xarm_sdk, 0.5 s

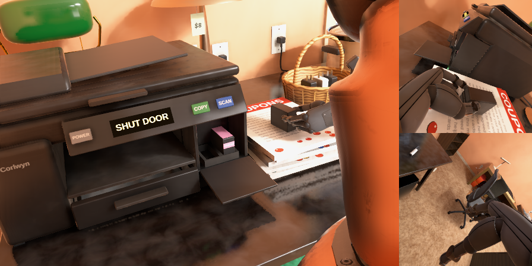R 454 91 331, 0 0 -100, 100 0 0, 81, tips 13 -10 103, 18 89 104, 3 90 105, -11 90 102. L 302 642 106, -19 94 -27, 94 26 24, 14, tips 12 -21 104, 13 -58 105, 5 -38 53, -8 -36 47. Camera -138 65 424, 31 84 -45, 92 -38 -8
right.set_servo_cartesian([453.7, 91.1, 331.0, 180.0, 0.0, 90.0])
right.set_gripper_position(850)
right.move_thumb(12.5, -10.3, 103.3)
right.move_index(17.8, 89.0, 104.3)
right.move_middle(3.3, 89.6, 105.3)
right.move_ring(-10.6, 89.9, 102.2)
left.set_servo_cartesian([301.8, 641.7, 106.1, 138.8, -68.9, 144.7])
left.set_gripper_position(151)
left.move_thumb(12.3, -20.6, 104.2)
left.move_index(13.5, -57.5, 104.8)
left.move_middle(5.3, -37.5, 53.0)
left.move_ring(-8.4, -36.2, 47.1)

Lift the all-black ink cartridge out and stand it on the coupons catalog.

right.set_servo_cartesian([453.5, 91.2, 331.1, 180.0, 0.0, 89.9])
left.set_servo_cartesian([301.9, 641.7, 106.9, 138.8, -68.9, 144.7])
left.set_gripper_position(0)
left.move_thumb(12.4, -22.8, 104.4)
left.move_index(13.1, -55.7, 105.0)
left.move_middle(5.4, -37.5, 52.9)
left.move_ring(-8.4, -36.0, 47.2)
